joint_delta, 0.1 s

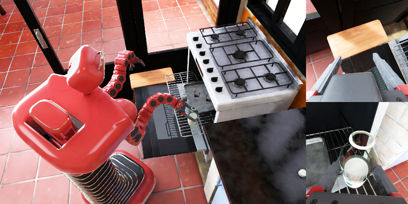R joints 0 8 -16 25 -83 -31 -131, 593 -331 97, 25 -78 -57, -95 -31 0, 66. L joints 38 18 -26 18 -33 -34 13, 752 292 150, 48 10 -87, 46 -87 16, 80. Torso joints 436. Camera -274 -725 1428, 47 42 -78, 59 -81 -8

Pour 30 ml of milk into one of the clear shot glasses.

R494503501503496497485490 L500500500500500500499500
